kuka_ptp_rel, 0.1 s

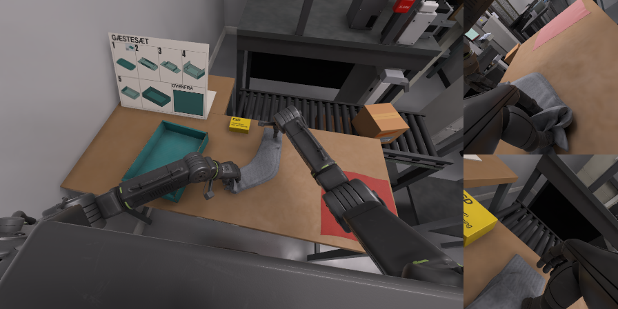R joints 38 8 -40 61 6 -59 41, 636 -98 842, -1 0 -100, 100 -8 -1, 47, tips 13 10 104, 18 69 105, 3 69 106, -11 69 102, -23 71 92. L joints 18 35 -55 105 41 -46 -10, 396 48 815, 3 -5 -100, -49 87 -6, 8, tips 12 -25 105, 18 -47 106, 3 -45 106, -10 -47 102, -23 -52 92. Torso joints 818. Base. Head 8 59. Camera 120 10 1472, 51 7 -86, 14 -99 0

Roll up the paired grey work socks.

R: GRIP(46.6)
L: GRIP(0.0)
L: SET_thumb({thumb_x -0.2, thumb_y -1.7, thumb_z -0.3})
L: SET_index({index_x 0.0, index_y 1.9, index_z -0.4})
L: SET_middle({middle_x 0.0, middle_y 1.6, middle_z -0.5})
L: SET_ring({ring_x 0.0, ring_y 1.5, ring_z 0.0})
L: SET_little({little_x 0.0, little_y 1.9, little_z 0.0})
